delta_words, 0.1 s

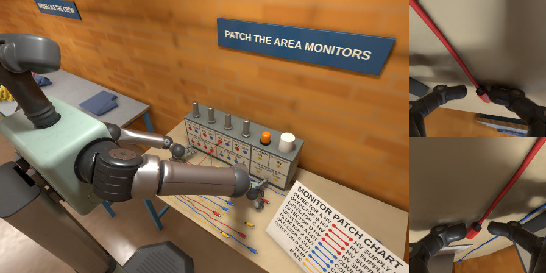R 210 1064 643, 60 80 1, 21 -17 96, 24, tips 0 -22 128, 23 101 130, 0 20 131, -23 105 126. L -254 1065 984, -13 81 57, -90 15 -42, 25, tips 0 22 128, 23 -103 129, 0 -20 131, -23 -103 129. Base. Camera 1071, -6 68 73, 100 9 0

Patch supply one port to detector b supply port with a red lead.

R right 1 down 3 away 2 tipaway 0 close 8t500504501i500502498m500495500r500497502 L right 1 down 4 away 1 tipaway 0 close 8t500497501i500500500m500505500r500500500 B500500500
